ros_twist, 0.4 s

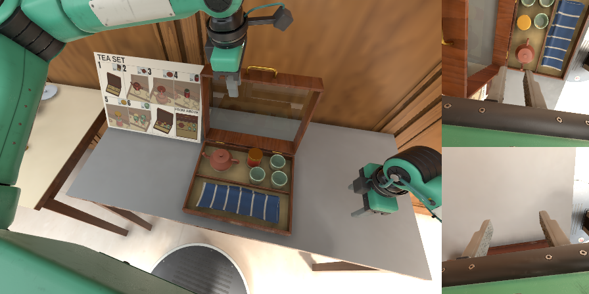R 472 -398 934, 0 0 -100, -99 -11 0, 70. L 545 -15 1182, 12 -9 -99, -99 -12 -11, 25. Base. Camera 193 -109 1507, 49 19 -85, 32 -95 -2

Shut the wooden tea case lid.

right_twist: {linear: {x: 0.000, y: 0.000, z: 0.000}, angular: {x: 0.00, y: 0.00, z: 0.00}}
right_gripper: {position: 0.070}
left_twist: {linear: {x: 0.218, y: -0.070, z: 0.015}, angular: {x: 0.24, y: -0.45, z: 0.03}}
left_gripper: {position: 0.025}
cmd_vel: {linear: {x: 0.000, y: 0.000}, angular: {z: 0.000}}
